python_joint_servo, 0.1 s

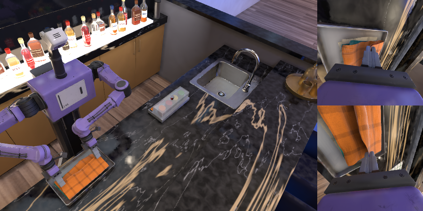R joints 117 92 59 131 44 74 -66, 479 -350 74, 53 0 -85, 85 0 53, 3. L joints 97 -1 80 93 34 99 158, 481 -118 72, 53 -1 -85, 85 0 53, 3. Torso joints 800. Base. Camera 1121 -455 1261, -40 55 -73, 75 65 8
right.servo_j([2.042, 1.609, 1.023, 2.280, 0.764, 1.298, -1.153])
right.gripper.move(0.003)
left.servo_j([1.699, -0.010, 1.394, 1.631, 0.602, 1.723, 2.749])
left.gripper.move(0.003)
torso.move(0.800)
base.move(0.000, 0.000, 0.000)

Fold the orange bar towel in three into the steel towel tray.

right.servo_j([2.013, 1.707, 0.994, 2.365, 0.670, 1.254, -1.120])
right.gripper.move(0.002)
left.servo_j([1.693, -0.020, 1.357, 1.703, 0.537, 1.741, 2.837])
left.gripper.move(0.005)
